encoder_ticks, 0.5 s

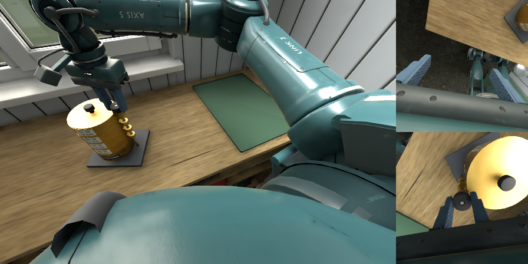R joints 102 13 -90 82 -79 94 -69, 475 -5 1008, 0 1 -100, 66 75 1, 31. L joints 142 67 -108 104 -62 115 -140, 355 349 1157, 0 0 -100, 0 -100 0, 110. Torso joints 350. Base. Head -31 51. Camera 95 -39 1273, 55 -32 -77, -51 -86 0
3206,2196,1028,2980,1147,3119,1261,31,3669,2815,823,3235,1340,3356,455,110,350,0,0,2048,1700,2623

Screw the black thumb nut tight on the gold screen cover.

3231,2197,991,2983,1176,3092,1941,28,3669,2815,823,3235,1340,3356,455,110,350,0,0,2048,1701,2623
